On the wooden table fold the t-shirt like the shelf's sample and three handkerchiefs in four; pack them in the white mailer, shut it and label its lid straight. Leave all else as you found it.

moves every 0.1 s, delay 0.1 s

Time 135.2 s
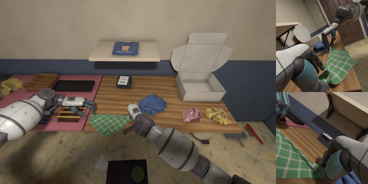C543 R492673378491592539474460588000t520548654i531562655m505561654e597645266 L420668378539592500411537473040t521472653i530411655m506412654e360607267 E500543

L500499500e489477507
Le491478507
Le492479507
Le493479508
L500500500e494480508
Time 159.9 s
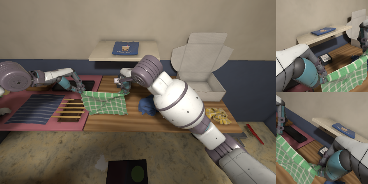C543 R485607369480597510472484595000t520548654i531562655m505561655e587627298 L428607369539592510477520405000t521451654i531436655m506439654e332558246 E500543

R500501497495506501500 L500501496
R500500495492509502500 L500501494
R500501494489511502500 L500501492
R499501493489512501500 L500501491501500500500
R500501493489513501500 L500501491
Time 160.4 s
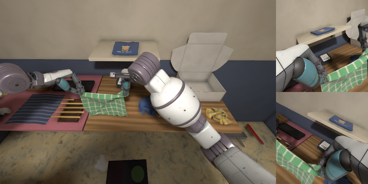C543 R485608366478597499489498599000t520548654i531562655m505561655e581627300 L428608366539592511477521405000t521451654i531436655m506439654e332556243 E500543

R500500493488513502500 L500501492
R501501493488512502500e490495507 L500501492
R501502493488512501500e499489511 L500502491500500500500
R502501494489513501500e502486512 L500502491
R501502493489513501500e501489511 L500502491501500500500
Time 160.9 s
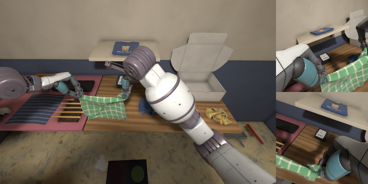C543 R485609362472595485511519597000t520548654i531562655m505561654e577625304 L428609361539591511477521405000t521451654i531436655m506439654e331554239 E500543

R500501493489512502500e512480515 L500501492
R501502493488512502500e522472519 L500501491
R502501494488513502500e524468519 L500500492
R503502493488513502500e519472515 L501502492
R502501493488513502500e516476512 L501501491501500500500
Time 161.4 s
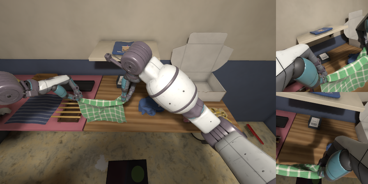C543 R485609357464589473532539586000t520548654i531562655m506561654e585613312 L428609357539591512477522405000t521451654i531436655m506439654e330551236 E500543

R501502493488512502500e512480510 L500502491
R501502493488512502500e510484508 L499501491
R501501492488512502500e508487506 L499501492500499500500
R502501492488513502500e507489504 L500501492
R502502492488513502500e507492502 L501501491
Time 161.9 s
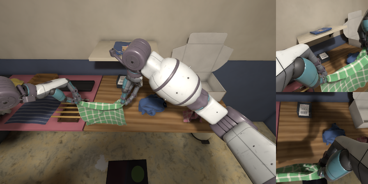C543 R485610353453581464548557567000t520548654i531562655m506561654e591605315 L428610352539591514478523405000t521451654i531436655m506439654e329549232 E500543

R502503493489512502500e507492502 L500501491501500500500
R501503493489512502500e508491502 L500502492
R501504495489512502500e509491502 L500504493
R501508498490510501500e509494500 L500508497
R501514502493507501500e508496499 L500514502
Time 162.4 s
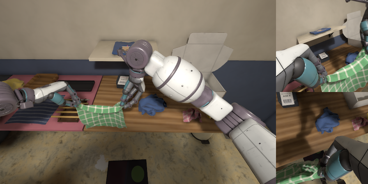C543 R485612350443572461558569543000t520548654i531562655m506560654e595601316 L428612349539591515478524405000t521451654i531436655m506439654e329547229 E500543

R501518509e509492500 L500518509
R501520514e511487503 L500520515
R500520519e510483505 L500520519
R500521521e508482506 L500521521
R500519523e505483507 L499520522
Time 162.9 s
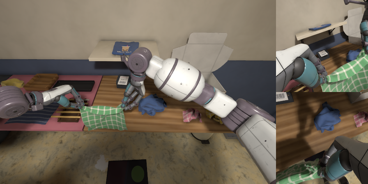C543 R485622357441570460558571539000t520548654i531562655m506560654e600594318 L428622356539591514478524405000t521451654i531436655m506439654e330554236 E500543

R501519523e501491504 L499520522
R501519523 L500519523
R500519523 L500518523e506514519
R500520522 L500520523e506514519
R500519522 L499519523e507514519
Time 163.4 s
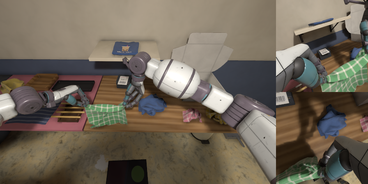C543 R485632369441570460558571539000t520548654i531562655m506560654e597593319 L428632368539591514478524405000t521451654i531436655m506439654e333563247 E500543

R500519523 L499519522
R500519523 L499518523
R500520522 L500519523
R500520522 L500520523
R500519523 L499519523
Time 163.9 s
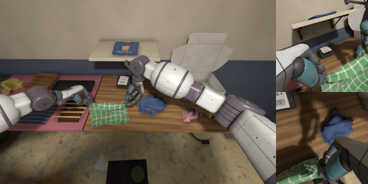C543 R485642381441570460558571539000t520548654i531562655m506560654e592595321 L428642380539591514478524405000t521451654i531436655m506439654e338571256 E500543

R500519523 L500519522
R500519522 L500519523
R500519522e487499504 L500518522
R500516518e489498504 L499515518
R500511513 L500511513
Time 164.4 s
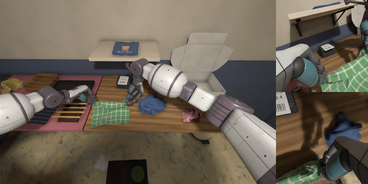C543 R485652392441570460558571539000t520548654i531562655m506560654e584595323 L428652392539591514478524405000t521451654i531436655m506439654e343577265 E500543

R501506506 L499507506
hold
hold
hold
hold
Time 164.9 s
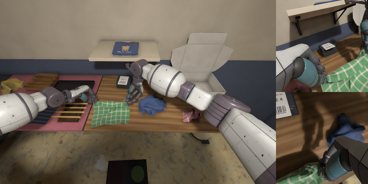C543 R485653394441570460558571539000t520548654i531562655m506560654e584595323 L428653393538591514478524405000t521451654i531436655m506439654e344578267 E500543

hold
hold
hold
R500504501 L500503499503498500500
R500509502 L500506497505497500500
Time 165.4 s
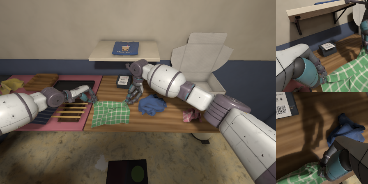C543 R485654395441571461558571540000t520548654i531562655m506560654e583595323 L428653393538591516479526406000t521451654i531436655m506439654e344579266 E500543

R499516502 L501511494508496500500
R499517502500501500500 L501511494511496500500e501527479
R500517497 L501514489511496501500e503531474
R501513494 L501512486510496500500e504533471
R501509491 L501511483509496500500e506534467
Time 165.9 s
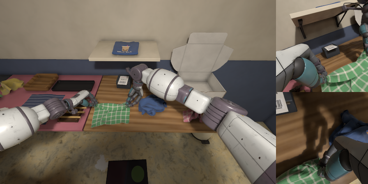C543 R485662394441570461559571539000t520548654i531562655m506560654e583599321 L429659389536587533485541410000t521451654i531436655m506439654e345592254 E500543

R500511487 L501513481509496500500e508536465
R500509486 L501512481509496500500
R500508487 L501512481508496500500
R500508487 L501512481508496500500
R500508486 L501511481509496501500
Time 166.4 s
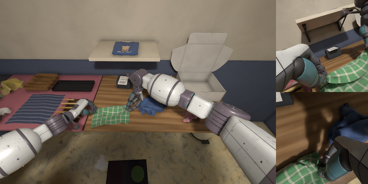C543 R485666387441571461559571539000t520548654i531562655m506560654e586602318 L429664380534581548491554416000t521451654i531436655m506439654e351611236 E500543

R500509483 L501512479508497501500
R500507482 L501511478507497500500
R500505482 L501509478507497500500
R500506481e510504494 L501509478507497500500
R500507481 L502509480507497500500
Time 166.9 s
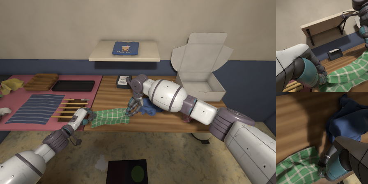C543 R485670378441571461559571539000t520548654i531562655m506560654e591606315 L429669369531574560495564423000t521451654i531436655m506439654e365629214 E500543

R500508484 L502511481507497500500
R500510487 L501512485506497500500
R500509492 L500512490506497500500
R500506496 L500508496
hold
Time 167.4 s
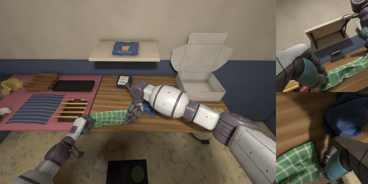C543 R485674372441570461559571539000t520548654i531562655m506560654e593609312 L429674363528567568499571430000t521451654i531436655m506439654e382641199 E500543

R500501500 L500500501
hold
hold
hold
R501500504 L499500503
R502500506 L498500505
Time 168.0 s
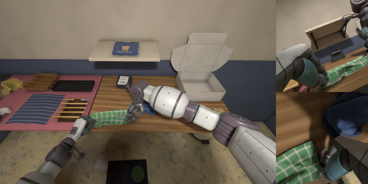C543 R485674372441570461559571539000t520548654i531562655m506560654e592609312 L429674363528567568499572430000t521451654i531436655m506439654e383642200 E500543

R502500505 L498500504
R501500502
L500500500
hold
hold
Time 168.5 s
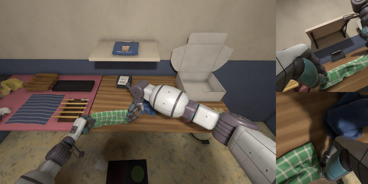C543 R486674374441570461559571539000t520548654i531562655m506560654e592608312 L429674365528567568499572430000t521451654i531436655m506439654e382641201 E500543

hold
Rt503516495 Lm500503498
Rt502510496i499496498m500501499 Lt501491496i499506497m500498499
Rt501497499i499509500m500512500 Lt501504499i499494500m499488500
Rt501489500i499517501m500514500 Lt501513500i499485501m500482501
Rt502488500i500519501m501515500 Lt501515500i499480501m500484500
Ri500515500m500512501 Li500487499m500490500
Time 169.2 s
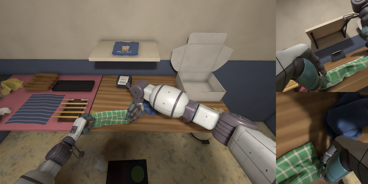C543 R486674374441571461559571539012t521540653i530575655m506569652e592608312 L429674365528567568499572430016t522460653i530424656m506424654e382642201 E500543

Ri500505499m500515502 Lt500505500i500496499m500496500
Rt500499500i500504499m500515503 Lt500501500
Rm500516503
Rm500516504
Rm500517504
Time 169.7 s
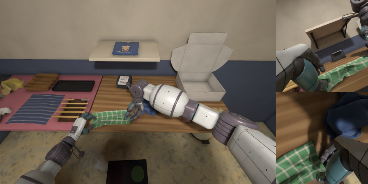C543 R486673374441571461559571539022t521536653i530581654m506574651e592608313 L429674365528567568499572430025t521465653i530419655m506420654e382642201 E500543

R502504501m500517505 L501499501
R502503501m499518505 L501498501
R502502501i500499501m499518506 L500498501
R502502501m499518505 L500498501
R503502501m499517505 L499497500
R505501501 L498496499
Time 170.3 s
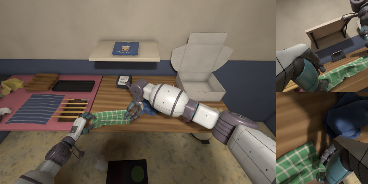C543 R486672374441571461559571539025t521536653i530581655m506580654e592608313 L429673365528567568499572430025t521465653i530419655m506420654e382641201 E500543

R507501501 L497496497
R509501500 L496496496
R511500500m500510502 L495495495
R512499500m500508501 L494494494
R513498500m500505501 L492494492
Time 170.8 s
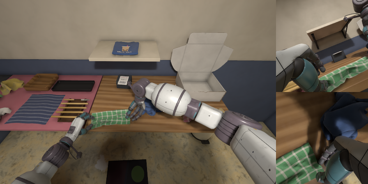C543 R489671374441571461559570539028t521536653i530581655m506588657e596607312 L427671362528567568499572430025t521465653i530419655m506420654e379639198 E500543

R514497499m500502500 L492495490
R510497499m500498499 L495496493
Rm500493498
Rm500491498
Rm500492498
